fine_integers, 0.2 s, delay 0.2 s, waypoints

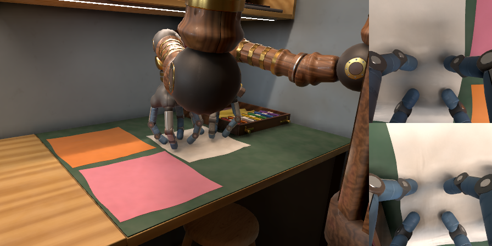R 567 -67 22, -6 9 -99, 63 78 3, 59, tips 0 -40 179, 40 0 179, 0 39 178, -39 1 178. L 542 82 23, -5 -11 -99, -78 63 -3, 60, tips 0 40 179, 40 0 179, 0 -40 179, -40 -1 179. Base. Camera -223 471 324, 85 -46 -28, -47 -88 3
56721,-6697,2200,-10177,-28736,-998,5931,0,-3953,17906,3952,18,17855,16,3938,17844,-3927,86,17849,54201,8232,2270,13115,-27468,1205,6004,0,4001,17862,3958,6,17879,11,-3963,17863,-3986,-56,17867,0,0,0

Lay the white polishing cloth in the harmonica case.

55892,-6783,2058,-10153,-28679,-1004,5940,0,-3964,17906,3903,18,17850,16,3862,17841,-4169,-48,17923,53373,8130,2153,13125,-27519,1251,6009,0,4010,17861,3914,6,17875,11,-3918,17858,-3978,116,17911,-87,59,1
